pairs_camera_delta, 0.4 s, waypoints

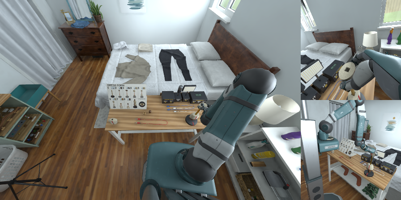R 445 53 847, -13 -22 97, 99 -12 10, 61, tips 15 8 124, 21 85 126, 4 85 125. Base. Head 7 55. Camera 1019, 0 -58 -81

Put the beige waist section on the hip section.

position x=+0 y=+44 z=+63 rotation rx=-0.1 ry=+0.2 rz=+0.1 grip=-15 thumb thumb_x=+0 thumb_y=+5 thumb_z=+0 index index_x=+0 index_y=-3 index_z=+0 middle middle_x=+0 middle_y=-2 middle_z=+0 | base forward=+0 left=+0 turn_left=+0.0
